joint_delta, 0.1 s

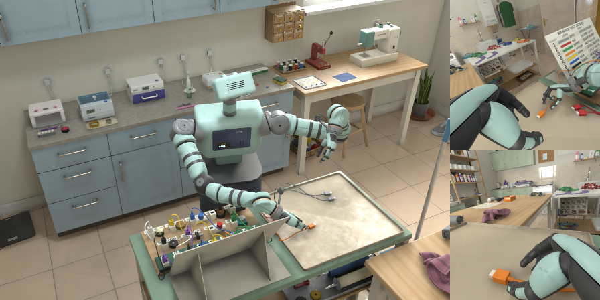R joints 77 4 -43 55 73 -46 60, 603 217 40, -22 74 -63, 96 29 1, 16, tips 13 20 104, 13 59 105, 5 36 62. L joints 27 76 31 118 131 -109 82, 430 333 243, 0 -51 -86, -100 0 0, 16, tips 13 -19 105, 12 -59 105, 5 -36 62. Torso joints 184. Base. Camera 1916 -290 1320, -83 12 -55, 16 99 -2

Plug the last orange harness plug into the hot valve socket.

R508468510435532533422501t500499500i500500500m500500500 L500500500500500500500501t500500500i500500500m500500500 B500500500
